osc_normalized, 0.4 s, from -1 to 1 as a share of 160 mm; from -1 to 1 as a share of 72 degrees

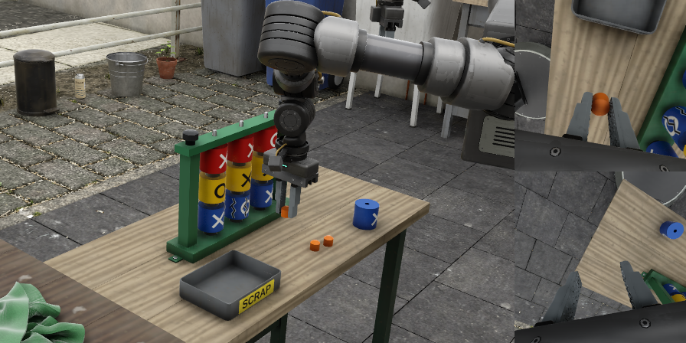R 394 -311 368, 0 0 -100, -42 91 0, 50. L 461 204 123, 0 0 -100, 96 -29 0, 21. Base. Camera 56 1536 783, 31 -87 -38, -93 -36 6

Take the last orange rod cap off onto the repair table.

[0.000, 0.000, 0.000, 0.000, 0.000, 0.000, 0.09, -0.210, 0.000, -0.472, 0.000, 0.000, 0.000, 0.84, 0.000, 0.000, 0.000]
